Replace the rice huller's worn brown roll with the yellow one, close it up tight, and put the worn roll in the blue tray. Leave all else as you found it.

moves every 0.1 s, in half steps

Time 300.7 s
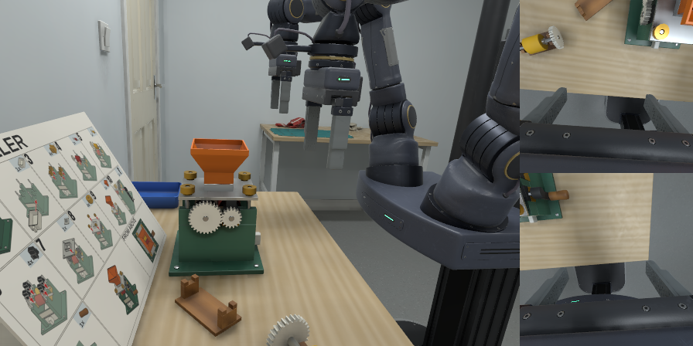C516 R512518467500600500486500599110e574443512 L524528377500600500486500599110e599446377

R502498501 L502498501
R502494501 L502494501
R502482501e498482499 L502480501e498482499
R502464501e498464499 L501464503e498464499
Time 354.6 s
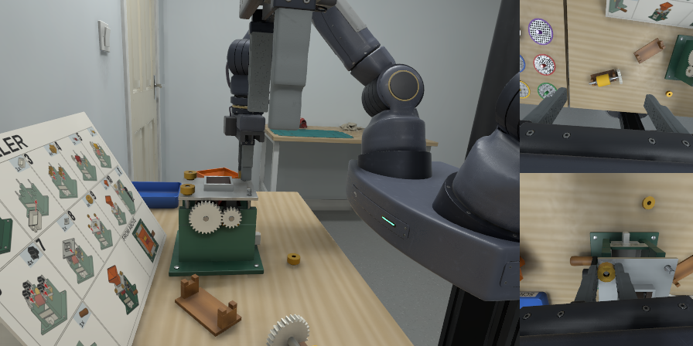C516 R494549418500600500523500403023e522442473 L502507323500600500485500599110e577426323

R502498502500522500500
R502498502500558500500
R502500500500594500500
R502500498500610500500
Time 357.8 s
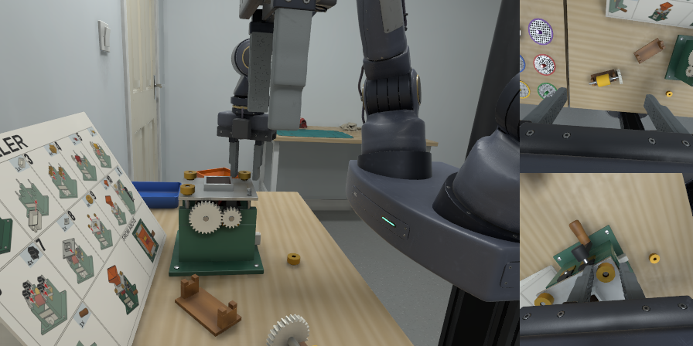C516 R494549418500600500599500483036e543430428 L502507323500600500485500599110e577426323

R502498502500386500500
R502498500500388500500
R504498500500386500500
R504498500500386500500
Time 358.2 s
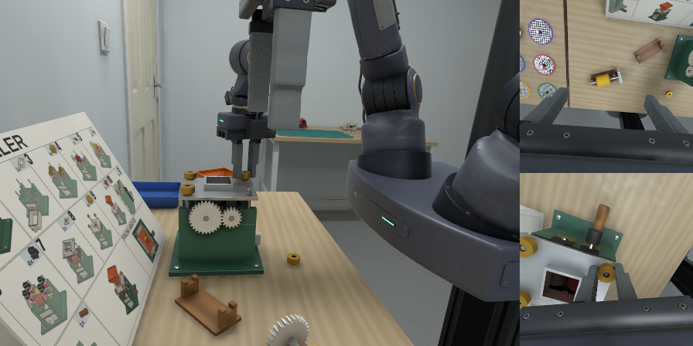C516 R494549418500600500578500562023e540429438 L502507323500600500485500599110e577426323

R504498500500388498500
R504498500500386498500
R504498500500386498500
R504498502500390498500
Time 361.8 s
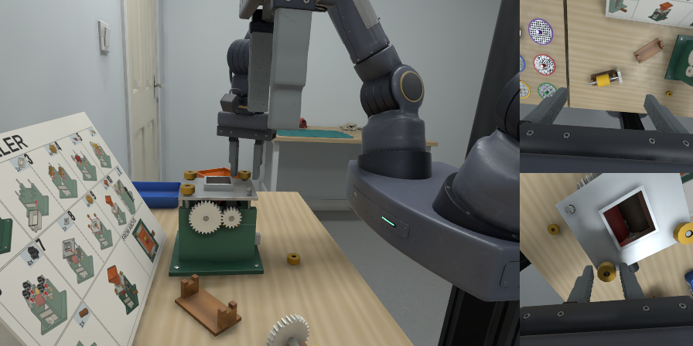C516 R494549418500600500407500537036e530433458 L502507323500600500485500599110e577426323

R500498502500612500500
R502498502500612500500
R502498500500614502500
R502500500500612500500
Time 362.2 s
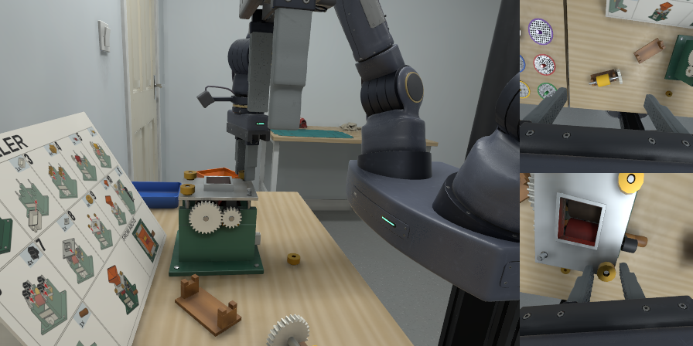C516 R495549418500600500465500594036e533431452 L502507323500600500485500599110e577426323

R502500502500610500500
R502500502500612500500
R502498500500612500500
R502498502500612500500
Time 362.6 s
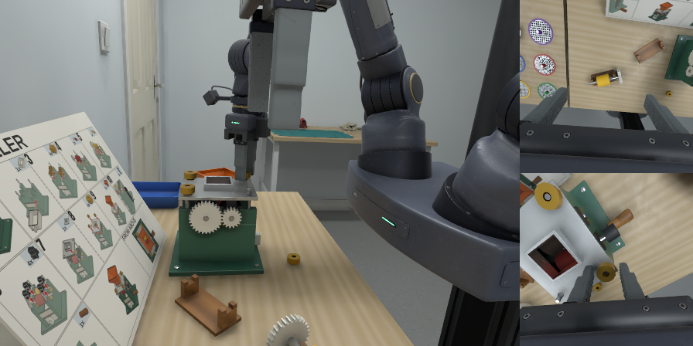C516 R494549418500600500536500593036e537430444 L502507323500600500485500599110e577426323

R502498502500614500500
R502500502500612500500
R502500500500612502500
R502500500500614502500
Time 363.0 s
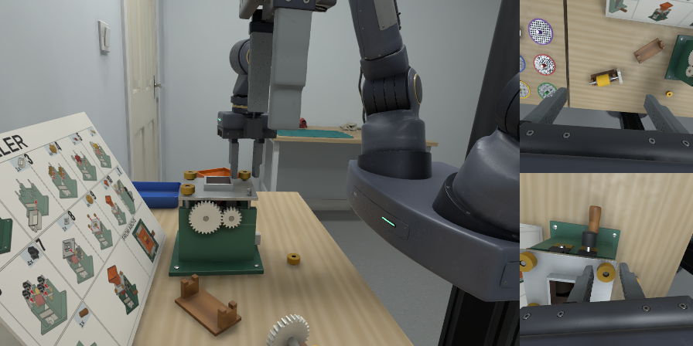C516 R495549418500600500597500525036e541429436 L502507323500600500485500599110e577426323

R502498502500612500500
R500498502500612500500
R502498502500606500476
R502500500500562500500
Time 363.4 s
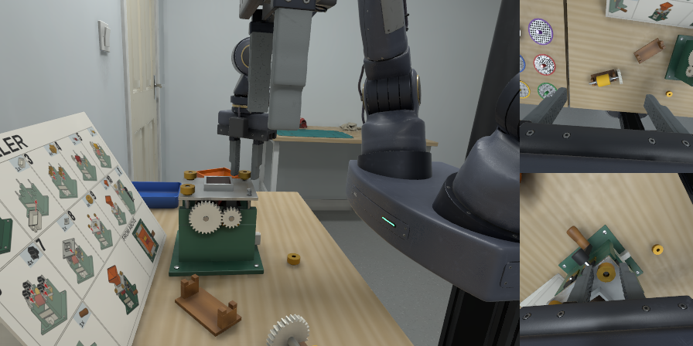C516 R494549418500600500587500451036e545430426 L502507323500600500485500599110e577426323

R502500502500508500500
R502500502500452500500
R502498502500412500500
R502498502498394500500
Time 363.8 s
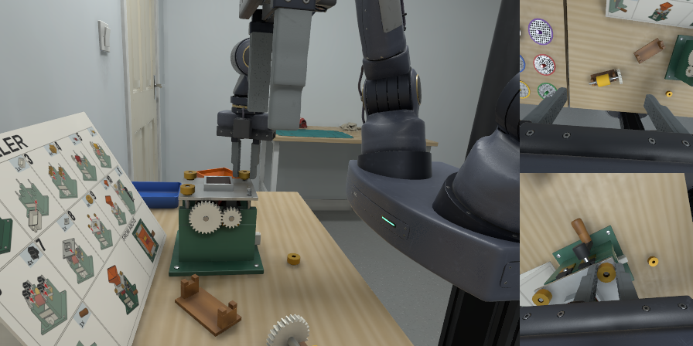C516 R494549418500600501599500489025e543430429 L502507323500600500485500599110e577426323

R502498500498390500500
R502498500500388500500
R502498500500390500500
R504498500500392500500
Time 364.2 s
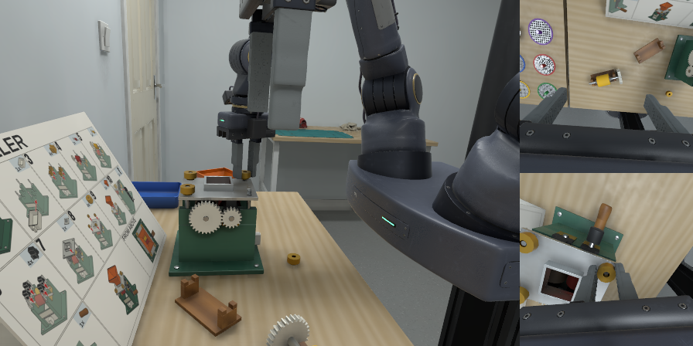C516 R494549418500600500576500565025e539429438 L502507323500600500485500599110e577426323

R504498500500392500500
R504498502500390500500
R504498502500390500500
R504498502500392500500
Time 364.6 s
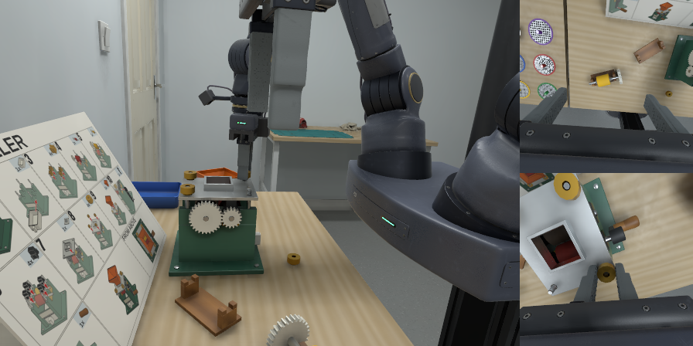C516 R494549418500600500505500600025e536430446 L502507323500600500485500599110e577426323

R504498502500390500500
R504498502500388500500
R504498502502388500500
R504498502502390500500
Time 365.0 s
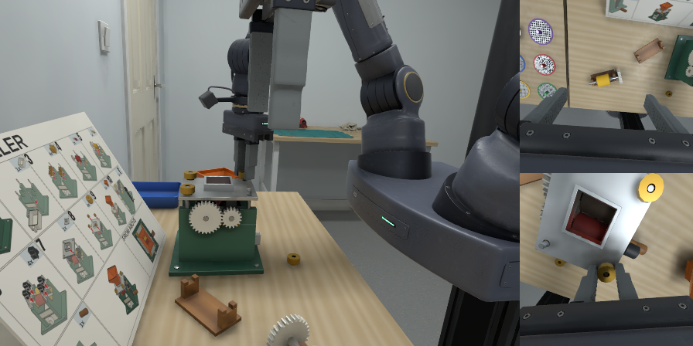C516 R494549418500600500438500579025e533431454 L502507323500600500485500599110e577426323

R504498502500390500500
R504498502500390500500
R502498502502390500500
R502498502502392500500
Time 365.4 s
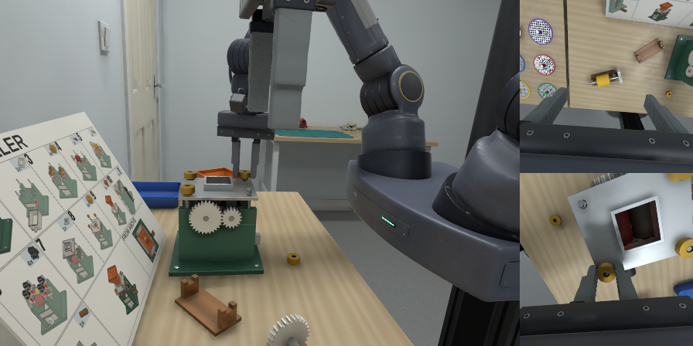C516 R494549418500600500400500500025e529434460 L502507323500600500485500599110e577426323

R502496502500392500500
R502494502500388500500
R502494502500396500500
R502494502500434500500
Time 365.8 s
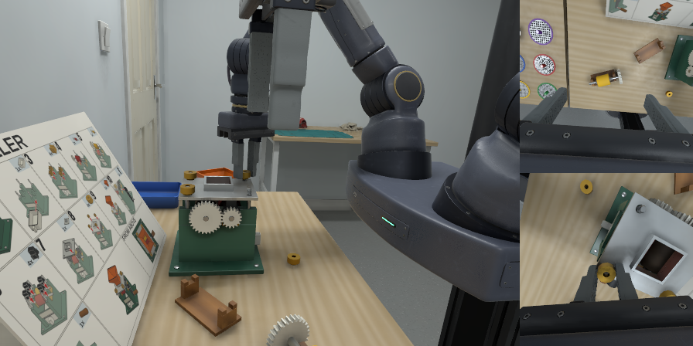C516 R494549418500600500428500431025e527437466 L502507323500600500485500599110e577426323

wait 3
R502496502
R502498502
hold
hold
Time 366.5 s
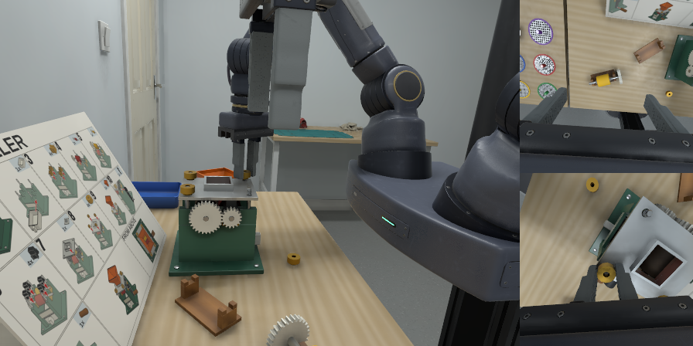C516 R494549418500600500430500428025e526437466 L502507323500600500485500599110e577426323

R502498502500504502511
R502498502500514502500
R502498502500548500500
R502498502500584500500
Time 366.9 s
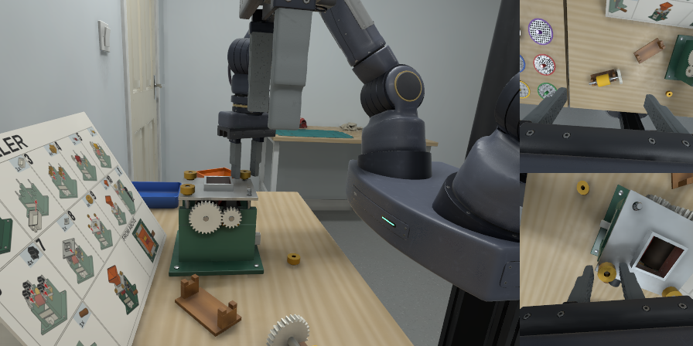C516 R494549418500600500415500448036e527436465 L502507323500600500485500599110e577426323

R500500500500602500500
R502500500500606500500
R502498500500608500500
R502498502500606500500
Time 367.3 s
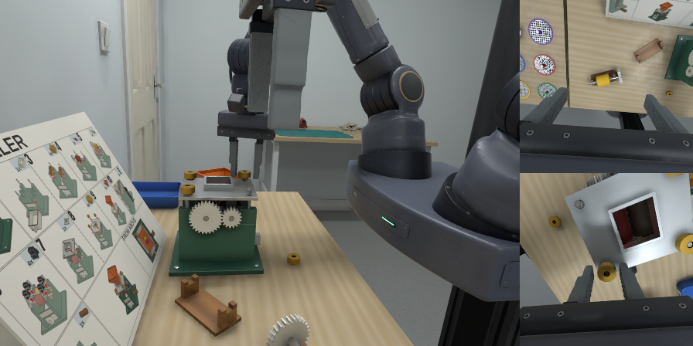C516 R495549418500600500401500513036e530434460 L502507323500600500485500599110e577426323

R502498500500608500500
R502498502500608500500
R502498502500606500500
R502500502500598500476
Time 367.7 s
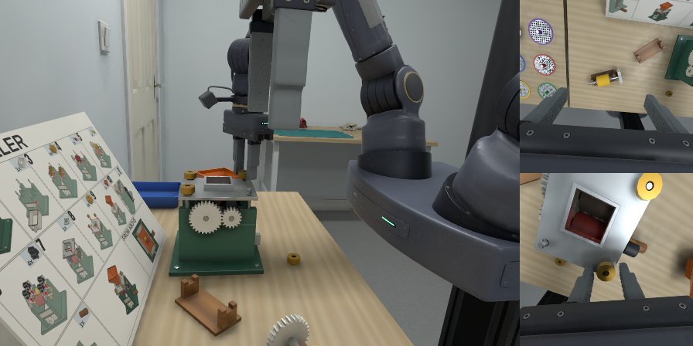C516 R495549418500600500447500585036e533431454 L502507323500600500485500599110e577426323

R502500500500560500500
R502498500500510500500
R502498502500454500500
R500498502500414500500
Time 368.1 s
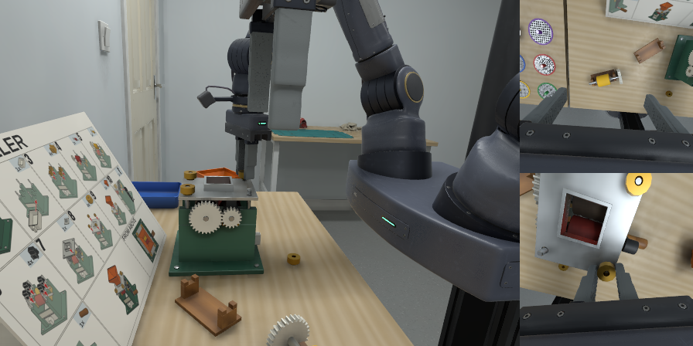C516 R495549418500600500449500586025e533431453 L502507323500600500485500599110e577426323

R500500502500396500500
R502500500500392500500
R502498500500396500500
R502498502500396500500
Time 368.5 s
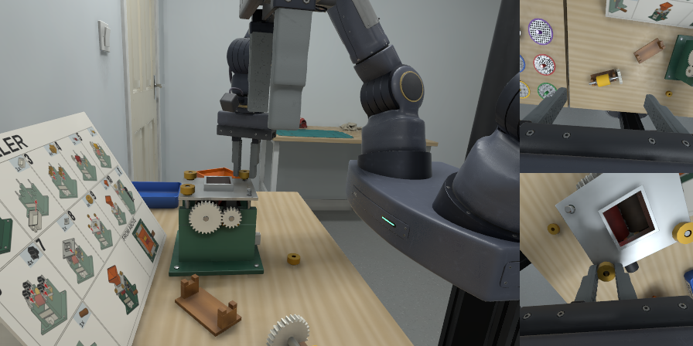C516 R494549418500600501404500526023e530433459 L502507323500600500485500599110e577426323

R502498500500394500500
R502498500500394500500
R502496500500392500500
R502496500498400500500
